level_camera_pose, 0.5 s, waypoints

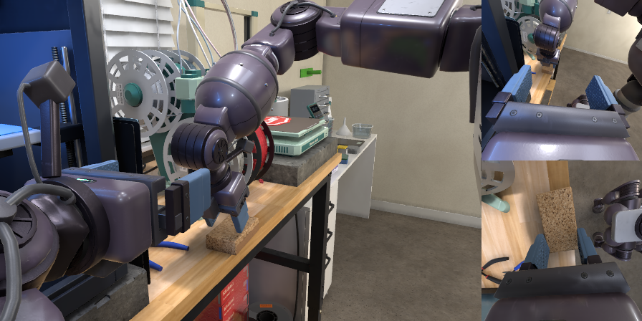R -28 290 618, 21 88 42, 90 0 -44, 50. L -88 124 339, 34 7 94, 94 -1 -34, 94. Camera 1270, 0 28 96, 100 1 0
R493573404521588542590500456050 L478531335534507594594499466094

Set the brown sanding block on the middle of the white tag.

R492568404520588542590500457090
